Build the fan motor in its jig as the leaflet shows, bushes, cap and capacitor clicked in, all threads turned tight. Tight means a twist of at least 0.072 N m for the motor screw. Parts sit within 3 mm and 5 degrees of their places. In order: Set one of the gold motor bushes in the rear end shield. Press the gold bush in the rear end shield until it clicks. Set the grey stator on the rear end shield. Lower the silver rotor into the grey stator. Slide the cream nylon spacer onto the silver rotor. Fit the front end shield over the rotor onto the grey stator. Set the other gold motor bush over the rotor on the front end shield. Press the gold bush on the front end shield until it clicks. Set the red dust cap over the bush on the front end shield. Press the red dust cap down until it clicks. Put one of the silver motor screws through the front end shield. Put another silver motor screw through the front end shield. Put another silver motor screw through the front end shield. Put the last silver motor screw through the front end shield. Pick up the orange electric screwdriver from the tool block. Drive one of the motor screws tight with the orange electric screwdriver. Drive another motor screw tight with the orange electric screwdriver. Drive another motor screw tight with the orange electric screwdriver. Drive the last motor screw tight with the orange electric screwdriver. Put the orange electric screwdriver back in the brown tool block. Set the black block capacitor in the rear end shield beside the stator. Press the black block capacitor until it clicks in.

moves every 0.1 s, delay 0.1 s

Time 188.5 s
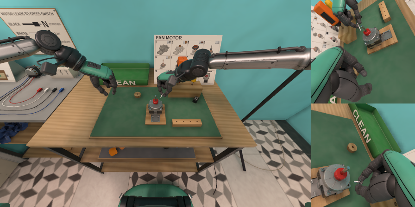C547 R510584346494600506431492572000t515536624i516557625m506544571r490541563l479540557e602517283 L452576336500600500403500475007t515469625i516438626m507456574r490460566l478461560e382525263 E500539

hold
hold
hold
R499502501496500495500
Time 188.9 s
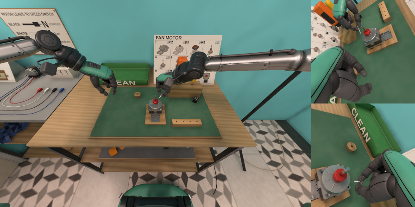C547 R509586347494600506432491573000t515536624i516557625m506544571r490541563l479540557e600518285 L452575336500600500403500475007t515469625i516438626m507456574r490460566l478461560e382525263 E500539

R498505502492500489500
R496505502489500487500
R496505501489500486500
R497505501489500486500
